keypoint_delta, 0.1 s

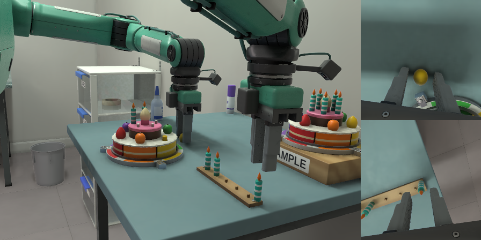R 136 183 511, 0 100 0, 26 0 -97, 27. L 15 243 845, 0 100 0, 33 0 -94, 37. Camera 260, 1 23 97, 100 -3 0

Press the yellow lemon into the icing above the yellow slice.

R500500500 L500503500487500534512500465
